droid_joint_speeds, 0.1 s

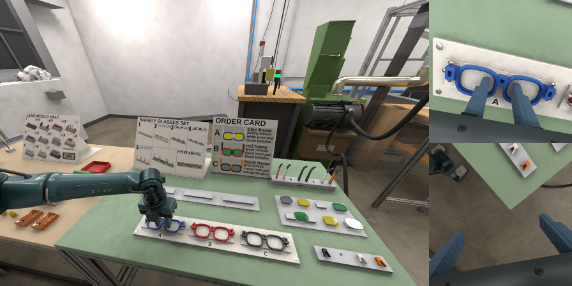R joints 64 119 -68 122 -79 82 -52, 233 -500 190, 2 2 -100, 84 -54 1, 110. L joints 82 50 -105 109 -102 72 -124, 414 214 29, 0 0 -100, -9 -100 0, 32. Torso joints 471. Base. Head 4 30. Camera 120 6 544, 86 6 -50, 7 -100 0

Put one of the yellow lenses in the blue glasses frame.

[0.00, 0.01, 0.00, 0.00, 0.00, 0.00, 0.00, 0.00, 0.10, 0.05, 0.06, 0.09, 0.09, 0.11, 0.00, 0.65, 0.000, 0.000, 0.000, 0.00, 0.00, 0.00]
